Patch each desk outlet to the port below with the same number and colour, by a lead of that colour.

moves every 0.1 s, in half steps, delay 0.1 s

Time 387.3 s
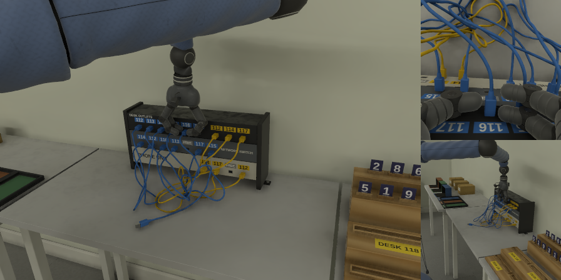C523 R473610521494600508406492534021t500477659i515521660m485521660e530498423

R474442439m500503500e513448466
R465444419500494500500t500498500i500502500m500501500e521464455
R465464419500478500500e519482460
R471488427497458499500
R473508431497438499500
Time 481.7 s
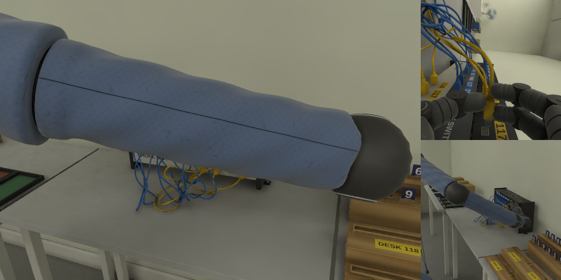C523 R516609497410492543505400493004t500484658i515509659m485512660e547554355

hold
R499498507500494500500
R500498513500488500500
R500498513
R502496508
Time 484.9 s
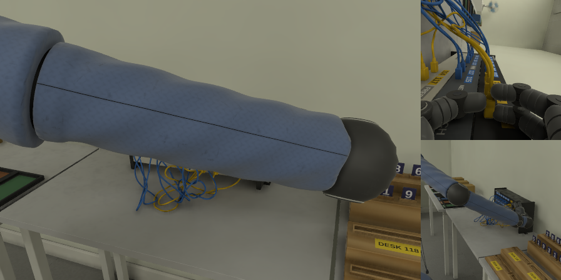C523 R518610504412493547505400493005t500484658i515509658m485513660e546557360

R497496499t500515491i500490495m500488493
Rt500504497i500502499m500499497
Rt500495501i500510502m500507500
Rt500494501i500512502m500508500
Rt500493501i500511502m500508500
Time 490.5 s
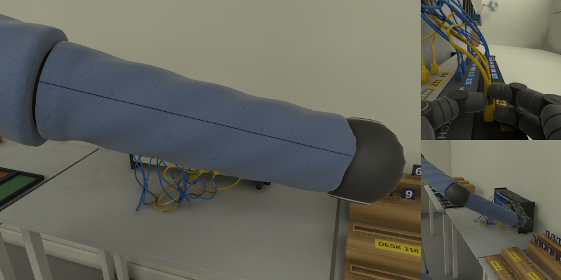C523 R518610503413493548505400493002t500484658i515505659m485513660e547556357

hold
hold
Rt500519488i500486491m500483491
Rt500509494i500498496m500493495
Rt500498500i500511500m500504499
Rt500493501i500516501m500508500
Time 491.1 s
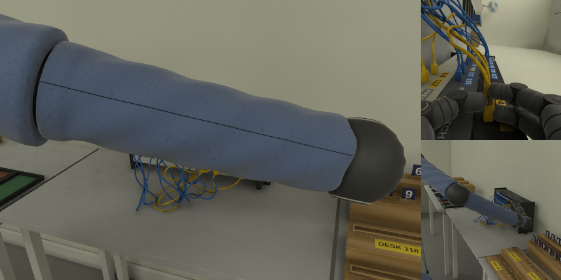C523 R518610503412493548505400493003t500484658i515507659m485513660e547556357

Rt500493501i500515501m500509501
Rt500494501
Rt500498500i500503500m500502500
Ri500499500
Rt500501500
Rt500501500
hold
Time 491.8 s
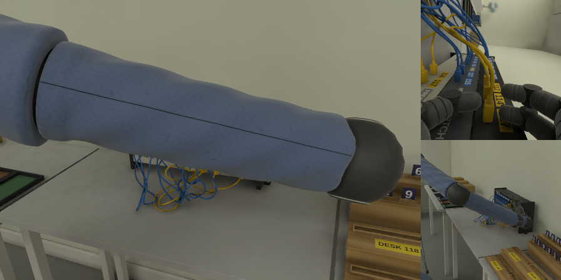C523 R518609503412492547505400493022t500477659i515521660m485521660e546556358

hold
R506494489
R517492470
R518482448t500492500i500509500m500508500
R502464428t500489500i500511500m500510500e512470444
R478456429497500495500t500493500i500507500m500507500e516444435
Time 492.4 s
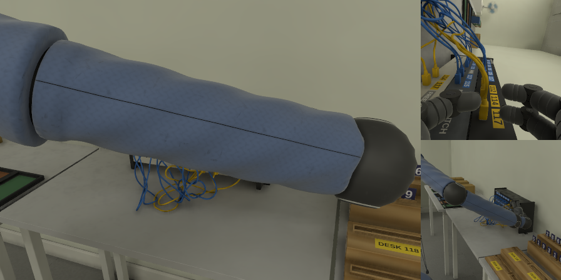C523 R521607495412492548505400493028t500474659i515525660m485524660e547554352

R456456448495502485500t500491502i500511505m500511505e518424439
R440462466491502476500t500498501i500502500m500502500e515422447
R435466473487502466500t500494503i500509507m500509507e511424447
R432466472486504460500t500491512i500514515m500514515e505430445
R429462469485504452500t500492510i500509511m500510511e504438447
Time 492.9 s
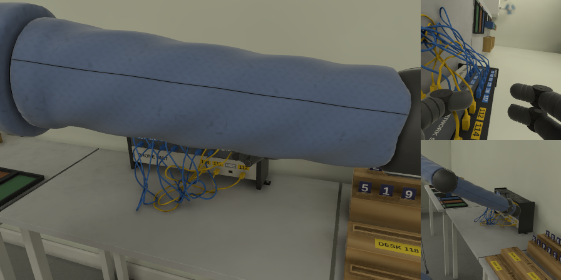C523 R510599485414509550489401499047t500465661i515534663m485534663e552534335

R419460467480504441500t500487513i500511509m500511509
R411458468476506434500t500497504i500500502m500500502
R408454467476506429500t500493504i500508503m500508503
R406456468476506428500t500485501i500514501m500514501
R405458471477508427500t500476501i500522501m500522501
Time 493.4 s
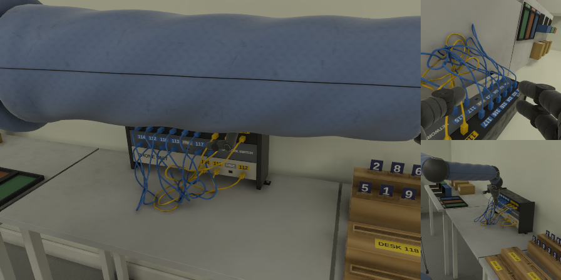C523 R487590475439563548437425519078t500450676i515550678m485550678e552520324

R411462473479506430500t500475501i500526500m500526500
R425468480483504444500t500471499i500522500m500524500
R435474484486504456500t500481501i500517501m500518501
R440478484487504462500i500513500m500513500
R448480487489504472500t500494499i500508499
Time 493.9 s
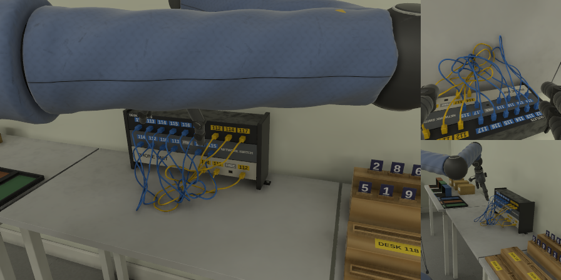C523 R470583469483590540410469532151t500412677i515585679m485586679e553520351

R462484493493502481500t500497499i500504499e491456586
R471490494494502487500
R472490491495502489500
R472494493495502489500e489420543
R473488495497500488500e483404541
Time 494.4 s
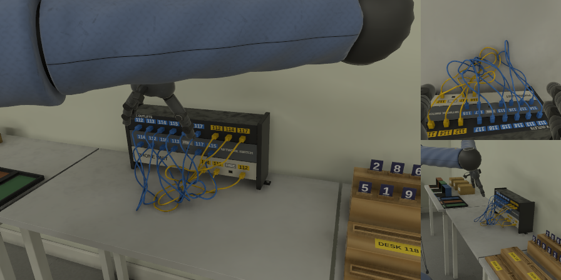C523 R462580466498593536407485535152t500408677i515590678m485590678e551511375

R472486493496500486500e481408546
R469484490495502485500e474406558
R462484489493502485500e460406571
R465486490494502487500e458416566
R478490495496502491500
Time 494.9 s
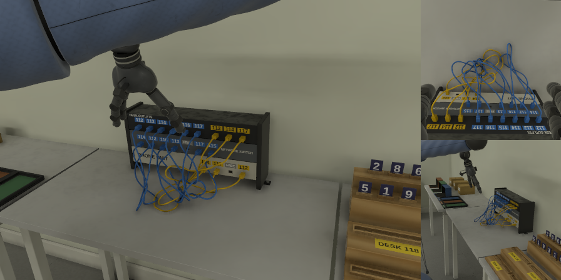C523 R455577464510594533407497536152t500408677i515590678m485590678e543486391

hold
hold
hold
hold
hold
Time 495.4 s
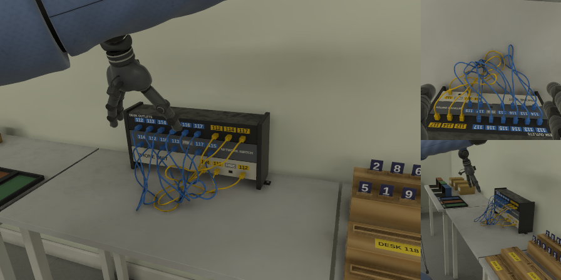C523 R454577464513594531407500537152t500408677i515590678m485590678e539479397

hold
hold
hold
hold
hold
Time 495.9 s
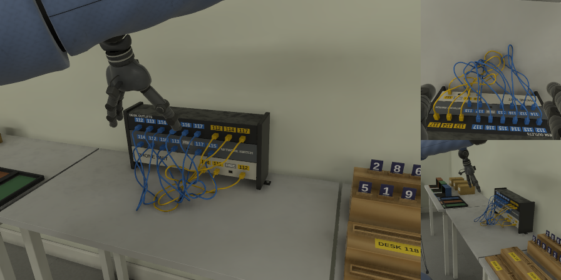C523 R454577464513594531407500537152t500408677i515590678m485590678e539479397

hold
hold
hold
hold
hold
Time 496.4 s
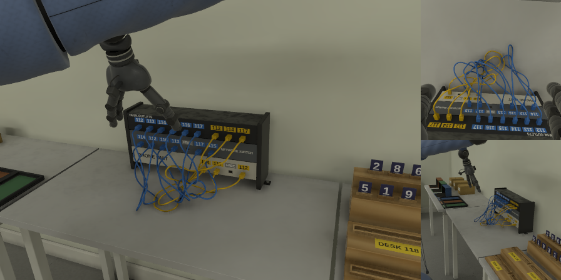C523 R454577464513594531407500537152t500408677i515590678m485590678e539479397

hold
hold
hold
hold
hold
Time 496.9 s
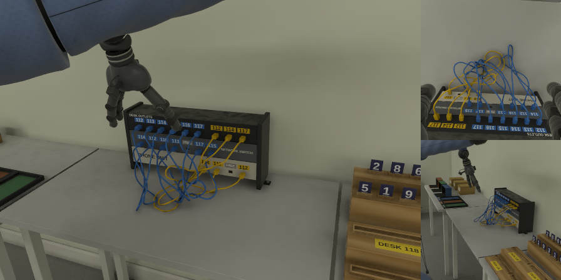C523 R454577464513594531407500537152t500408677i515590678m485590678e539479397

done
